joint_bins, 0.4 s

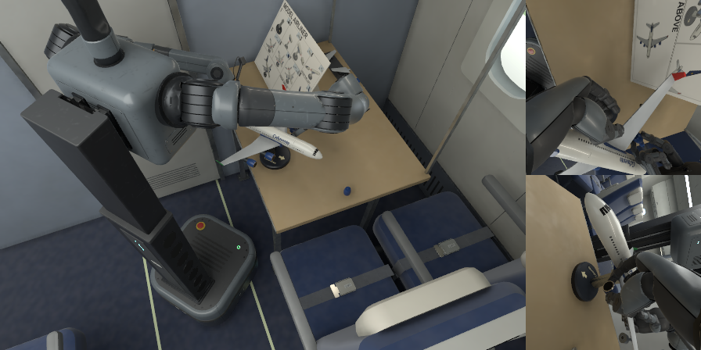R joints 52 70 -89 70 -41 91 -3, 419 -287 968, -1 56 -83, -96 22 15, 2, tips 18 41 120, 26 73 124, 6 45 64, -14 43 56. L joints 42 33 -69 89 -100 39 -48, 428 -156 979, -4 -99 -16, -9 -15 98, 20, tips 17 -29 124, 25 -65 125, 6 -64 125, -13 -40 66. Torso joints 812. Base. Camera -321 -660 1939, 44 33 -84, 52 -85 -6

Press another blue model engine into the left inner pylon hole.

132 122 126 121 123 133 126 0 128 128 128 128 128 128 128 128 128 128 128 128 130 123 127 124 126 128 131 51 128 128 128 128 128 128 128 128 128 128 128 128 128 128 128 128
